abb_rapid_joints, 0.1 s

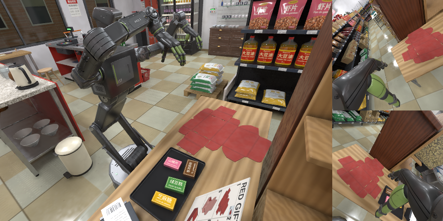R joints 124 13 -83 96 88 -97 83, 424 35 1238, 0 0 -100, 100 0 0, 96, tips 15 -12 123, 21 106 124, 4 106 125, -13 107 122, -28 104 102. L joints 9 85 39 107 89 -102 14, 353 474 1202, 0 0 -100, -100 0 0, 96, tips 15 12 123, 21 -106 124, 4 -106 125, -13 -107 122, -28 -104 102. Torso joints 435. Base. Camera 799 -666 1477, -44 70 -56, 87 49 -7
T_ROB_R: MoveAbsJ [124.4,13.0,-82.5,96.4,88.2,-97.1,83.2], vmax, fine, tool0;
T_ROB_R: g_MoveTo 96.0;
T_ROB_R: Set_thumb [14.9,-12.0,123.1];
T_ROB_R: Set_index [21.1,105.6,124.2];
T_ROB_R: Set_middle [3.9,106.3,125.3];
T_ROB_R: Set_ring [-12.6,106.7,121.6];
T_ROB_R: Set_little [-28.2,104.3,102.2];
T_ROB_L: MoveAbsJ [9.4,85.1,38.7,107.1,89.0,-101.8,14.3], vmax, fine, tool0;
T_ROB_L: g_MoveTo 96.0;
T_ROB_L: Set_thumb [15.0,12.0,123.1];
T_ROB_L: Set_index [21.1,-105.6,124.2];
T_ROB_L: Set_middle [4.0,-106.2,125.3];
T_ROB_L: Set_ring [-12.6,-106.9,121.5];
T_ROB_L: Set_little [-28.2,-104.4,102.2];
Set_torso [434.7];
Set_base [0.0,0.0,0.0];

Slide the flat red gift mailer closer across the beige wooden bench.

T_ROB_R: MoveAbsJ [124.3,13.1,-82.5,96.5,88.2,-97.1,83.2], vmax, fine, tool0;
T_ROB_L: MoveAbsJ [9.4,85.2,38.7,107.2,89.1,-101.8,14.5], vmax, fine, tool0;
Set_base [8.5,46.9,-1.3];
